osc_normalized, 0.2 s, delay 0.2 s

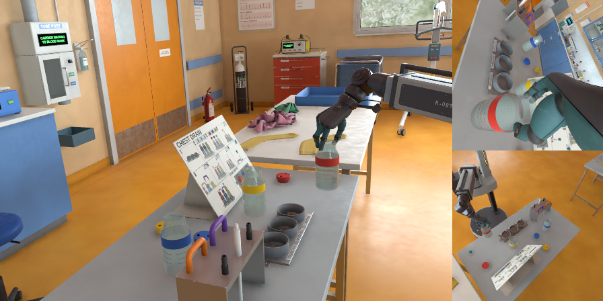R 590 -100 985, 28 -13 -95, 41 91 0, 49, tips 16 15 122, 23 81 123, 6 79 123, -8 28 67, -16 30 59. Base. Camera 120 1106 1374, 56 -77 -30, -82 -57 -6

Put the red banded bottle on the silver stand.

[0.029, 0.296, 0.047, 0.003, 0.002, 0.080, 0.25, 0.000, 0.000, 0.000, 0.000, 0.000, 0.000, 0.000, 0.000, 0.000, 0.000, 0.000, 0.000, 0.000, 0.000, 0.000, 0.000, 0.000, 0.000]
